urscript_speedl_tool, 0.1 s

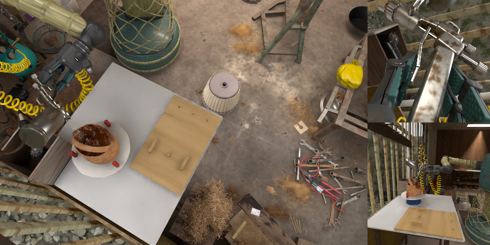R -451 756 425, -58 10 -81, -45 -87 22, 47. Base. Camera 1054, 0 94 35, 100 0 0

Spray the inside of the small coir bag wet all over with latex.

speedl(in_tool([0.029, 0.011, -0.010, -0.03, -0.15, -0.21]), a=5)
rq_move(186)
set_base([0.000, 0.000, 0.00])
